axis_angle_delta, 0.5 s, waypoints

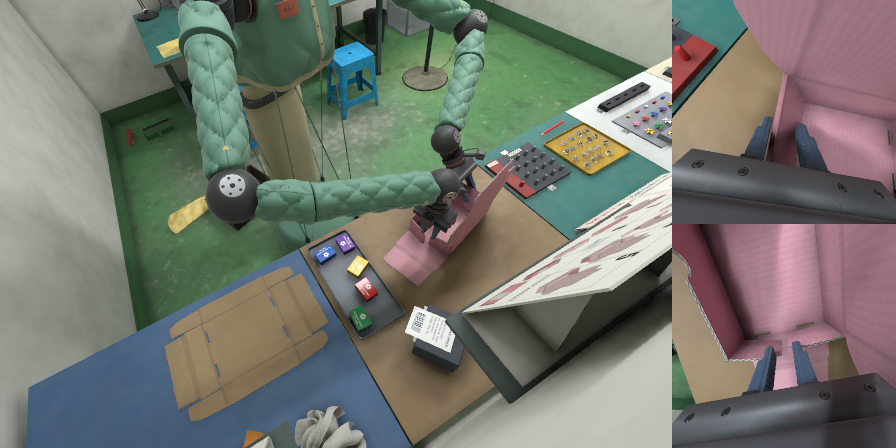R 775 -145 71, 0 -1 -100, 100 -4 0, 24. L 789 73 54, 62 -2 -78, -4 -100 0, 34. Base. Camera 990 -685 905, -45 37 -81, 73 68 -9

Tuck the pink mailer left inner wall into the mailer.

right position: 0.0 0.0 -0.8; rotation: 0.29 0.90 -0.33 0.2; gripper: 2.5
left position: 0.1 0.6 -1.8; rotation: 0.96 0.00 0.27 0.9; gripper: 2.8
base: 0.0 0.0 0.0
